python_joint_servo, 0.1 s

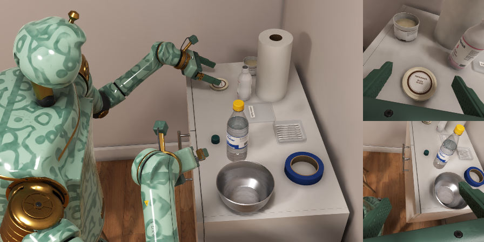R joints 73 41 -45 141 -127 91 -38, 381 -40 1059, 23 71 -67, 93 5 37, 110. L joints 9 30 37 99 -149 71 -44, 513 570 859, 84 7 -53, 9 -100 0, 97. Torso joints 260. Camera 396 -792 1870, -1 74 -67, 100 -4 -5
right.servo_j([1.281, 0.718, -0.785, 2.459, -2.210, 1.590, -0.665])
right.gripper.move(0.110)
left.servo_j([0.156, 0.526, 0.643, 1.728, -2.605, 1.236, -0.770])
left.gripper.move(0.097)
torso.move(0.260)

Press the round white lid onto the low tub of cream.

left.servo_j([0.197, 0.497, 0.619, 1.653, -2.603, 1.185, -0.811])
